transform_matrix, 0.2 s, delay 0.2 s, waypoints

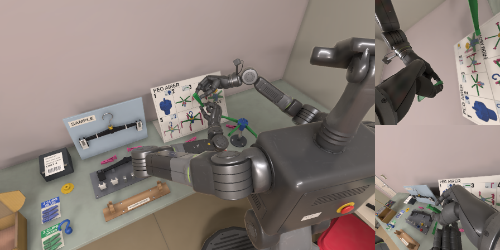R 512 147 1132, -33 82 -47, 93 38 0, 9, tips 15 29 124, 16 63 126, 6 44 74, -10 40 66, -21 39 60. L 513 127 1058, 90 44 -2, -40 79 -46, 0, tips 16 -37 124, 16 -57 125, 7 -45 63, -10 -43 56, -22 -41 51. Base. Camera -267 409 1709, 71 -19 -68, -24 -97 1
right matrix: -0.175 0.926 -0.333 0.512 0.438 0.377 0.817 0.147 0.882 -0.003 -0.471 1.132; gripper: 0.009; thumb: 0.015 0.029 0.124; index: 0.016 0.063 0.126; middle: 0.006 0.044 0.074; ring: -0.010 0.040 0.066; little: -0.021 0.039 0.060
left matrix: 0.183 -0.401 0.898 0.513 -0.420 0.794 0.440 0.127 -0.889 -0.457 -0.023 1.058; gripper: 0.000; thumb: 0.016 -0.037 0.124; index: 0.016 -0.057 0.125; middle: 0.007 -0.045 0.063; ring: -0.010 -0.043 0.056; little: -0.022 -0.041 0.051
base: 0.000 0.000 0.000

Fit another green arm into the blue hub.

right matrix: -0.165 0.928 -0.335 0.508 0.439 0.373 0.817 0.159 0.883 -0.012 -0.469 1.126; index: 0.015 0.064 0.126; middle: 0.007 0.044 0.074; ring: -0.010 0.040 0.065; little: -0.021 0.040 0.059
left matrix: 0.183 -0.402 0.897 0.513 -0.424 0.791 0.441 0.126 -0.887 -0.461 -0.026 1.058; thumb: 0.018 -0.052 0.118; index: 0.018 -0.042 0.120; little: -0.021 -0.041 0.051
base: 0.000 0.000 0.001
